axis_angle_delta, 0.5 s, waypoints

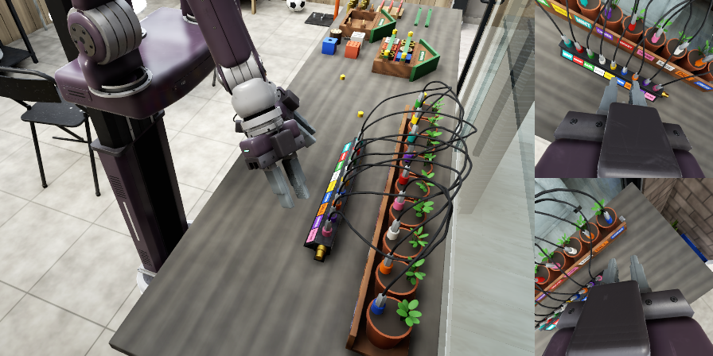R 486 -306 268, 53 -29 -80, -50 -87 -1, 25. L 440 -61 212, 68 21 -70, 30 -95 1, 25. Base. Camera 612 -743 742, -27 67 -69, 93 37 0

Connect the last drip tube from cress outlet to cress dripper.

right position: -6.6 0.0 -0.4; rotation: 0.35 0.93 -0.05 5.9
left position: -2.1 0.0 2.3; rotation: -0.93 -0.28 -0.24 0.5
base: 0.0 0.0 0.0
